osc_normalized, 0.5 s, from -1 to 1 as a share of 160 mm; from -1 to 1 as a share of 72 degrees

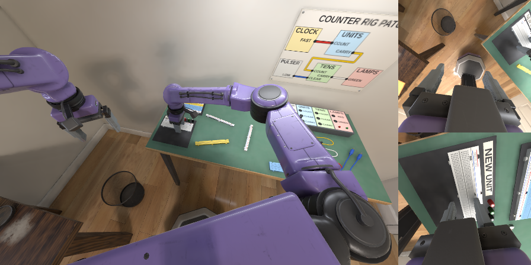R 568 -43 845, 1 0 -100, 87 -50 1, 44. L 459 220 1046, 0 0 -100, 10 -100 0, 94. Camera 119 -19 1419, 55 -15 -82, -27 -96 0

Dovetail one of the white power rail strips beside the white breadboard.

[-0.009, -0.205, 0.241, 0.001, 0.005, -0.017, 0.34, 0.000, 0.000, 0.000, 0.000, 0.000, 0.000, -1.00]
